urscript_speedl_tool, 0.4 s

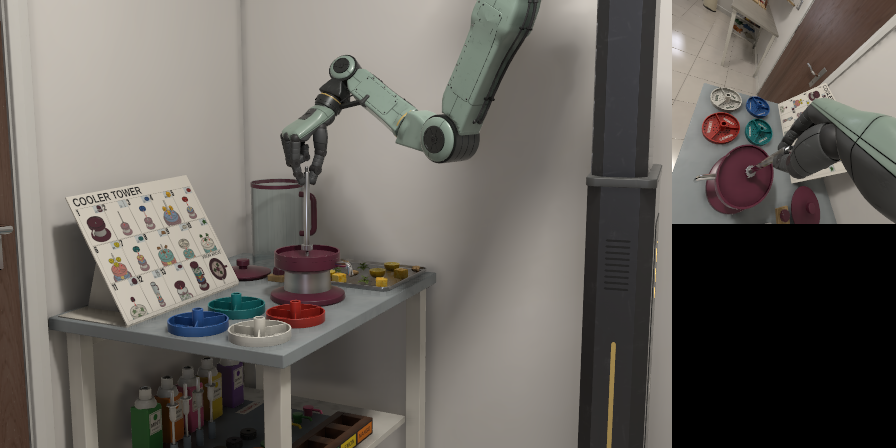R -69 265 2126, 0 100 0, -86 0 -52, 0, tips 19 43 149, 21 70 150, 8 54 76, -14 52 67. Camera 548, 0 17 98, 100 1 0

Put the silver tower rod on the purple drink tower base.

speedl(in_tool([0.000, 0.000, 0.007, 0.00, 0.00, 0.00]), a=5)
rq_move(255)
set_thumb([0.000, 0.000, 0.000])
set_index([0.000, 0.000, 0.000])
set_middle([0.000, 0.000, 0.000])
set_ring([0.000, 0.000, 0.000])
